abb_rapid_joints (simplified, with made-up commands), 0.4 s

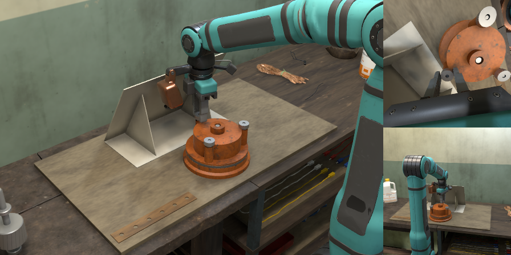R joints 0 -5 119 0 66 -74, 571 1 124, 0 0 -100, -96 28 0, 31. Camera -311 791 841, 64 -55 -54, -65 -76 0
MoveAbsJ [-0.1,-5.4,119.4,-0.1,65.9,-73.8], v10, fine, tool0;
g_MoveTo 30.5;

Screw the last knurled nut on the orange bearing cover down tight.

MoveAbsJ [-0.2,-5.3,119.3,-0.1,65.8,-117.3], v10, fine, tool0;
g_MoveTo 41.5;
